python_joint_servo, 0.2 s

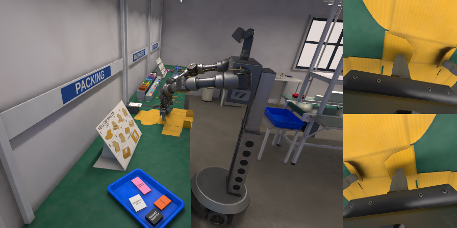R joints 78 13 -114 58 -52 11 -43, 606 -146 33, -1 21 -98, 4 -98 -21, 0. L joints 77 -5 -118 47 -51 14 -29, 599 9 33, 1 -20 -98, 4 -98 20, 0. Torso joints 832. Base. Camera 254 1450 774, 17 -89 -42, -97 -23 8
right.servo_j([1.354, 0.235, -1.989, 1.015, -0.907, 0.199, -0.756])
right.gripper.move(0.000)
left.servo_j([1.342, -0.079, -2.057, 0.822, -0.889, 0.238, -0.501])
left.gripper.move(0.000)
torso.move(0.832)
base.move(0.000, 0.000, 0.000)

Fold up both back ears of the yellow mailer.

right.servo_j([1.325, 0.207, -2.001, 0.957, -0.888, 0.210, -0.772])
left.servo_j([1.310, -0.111, -2.078, 0.750, -0.871, 0.260, -0.521])
